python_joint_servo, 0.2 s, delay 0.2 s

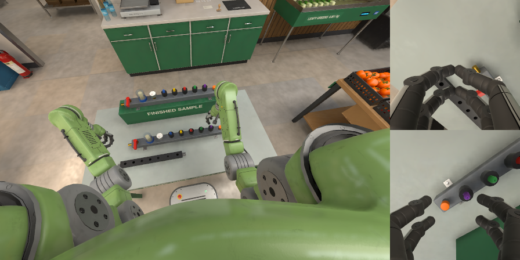R joints 2 -12 49 81 105 165 47, 465 -208 978, 1 0 -100, 56 83 0, 66, tips 18 -42 146, 18 41 147, -18 41 147, -18 -41 147. L joints 30 -8 59 61 122 145 -128, 451 414 971, 0 0 -100, 76 -65 0, 0, tips 18 6 146, 18 -7 146, -18 -6 146, -18 7 146. Torso joints 805. Base. Head -10 62. Camera 97 -11 1633, 46 -8 -88, -18 -98 0
right.servo_j([0.028, -0.206, 0.859, 1.421, 1.828, 2.878, 0.819])
right.gripper.move(0.066)
right.move_thumb(0.018, -0.042, 0.146)
right.move_index(0.018, 0.041, 0.147)
right.move_middle(-0.018, 0.041, 0.147)
right.move_ring(-0.018, -0.041, 0.147)
left.servo_j([0.529, -0.138, 1.024, 1.057, 2.135, 2.528, -2.242])
left.gripper.move(0.000)
left.move_thumb(0.018, 0.006, 0.146)
left.move_index(0.018, -0.007, 0.146)
left.move_middle(-0.018, -0.006, 0.146)
left.move_ring(-0.018, 0.007, 0.146)
torso.move(0.805)
base.move(0.000, 0.000, 0.000)
head.move(-0.179, 1.079)

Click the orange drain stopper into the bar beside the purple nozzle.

right.servo_j([-0.134, -0.562, 1.075, 1.553, 1.828, 2.882, 0.979])
right.move_thumb(0.018, -0.041, 0.146)
right.move_middle(-0.018, 0.042, 0.147)
right.move_ring(-0.018, -0.042, 0.147)
left.servo_j([0.528, -0.135, 1.022, 1.057, 2.137, 2.526, -2.240])
left.move_thumb(0.018, 0.003, 0.145)
left.move_index(0.018, -0.004, 0.144)
left.move_middle(-0.018, -0.002, 0.145)
left.move_ring(-0.018, 0.003, 0.145)
head.move(-0.181, 1.078)
